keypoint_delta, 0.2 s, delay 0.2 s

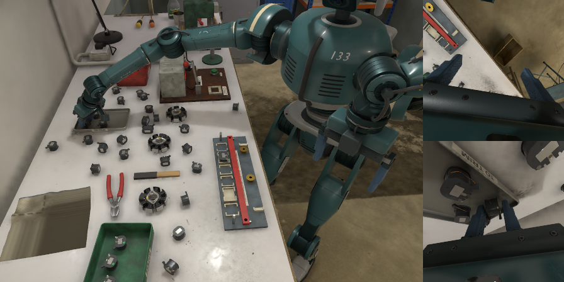R -495 742 942, -46 87 19, -46 -5 -89, 31. L 271 468 431, 0 100 0, 71 0 -71, 110. Base. Camera 1568, 0 67 74, 100 1 0

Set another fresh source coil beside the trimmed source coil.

R500500500486498474514501527 L500500500 B500500500
